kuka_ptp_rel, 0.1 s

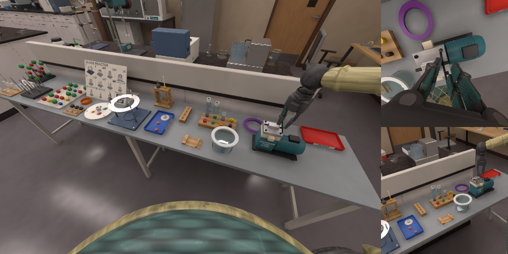R joints 153 62 18 113 -71 -70 -98, 627 -472 220, 0 0 -100, -78 -63 0, 24. Torso joints 625. Base. Head 0 46. Camera 131 -1 695, 70 0 -72, 0 -100 0

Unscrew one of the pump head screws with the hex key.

PTP_REL {A1 0.37, A2 -1.18, A3 -1.17, A4 -0.14, A5 0.91, A6 1.10, A7 10.99}
